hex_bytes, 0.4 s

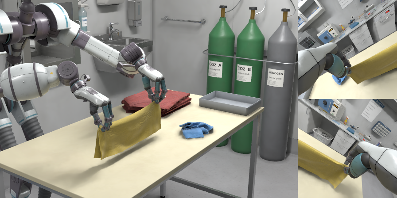R -180 591 1567, 15 98 -11, 81 -19 -56, 4, tips 22 46 152, 30 71 154, 6 72 154. L 35 575 1881, 16 98 -10, -81 19 56, 0, tips 21 -44 154, 30 -64 155, 6 -63 155. Base. Camera 764, 0 29 96, 100 0 0

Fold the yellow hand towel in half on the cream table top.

8026E18917657EC7FDFF38008008008008008008008008007F793289B88E7FE7FBFFF800800800800800800800800800800800800
